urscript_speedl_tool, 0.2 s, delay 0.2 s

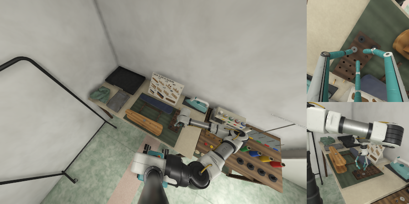R 264 1095 347, 0 100 0, -91 0 42, 40, tips 0 -26 199, 23 13 199, -23 14 199. Base. Camera 1992, 0 87 49, 100 1 0

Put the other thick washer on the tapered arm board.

speedl(in_tool([0.002, -0.004, 0.010, 0.00, 0.00, 0.00]), a=5)
rq_move(196)
set_thumb([0.000, 0.000, 0.000])
set_index([0.000, 0.000, 0.000])
set_middle([0.000, 0.000, 0.000])
set_base([0.000, 0.000, 0.00])
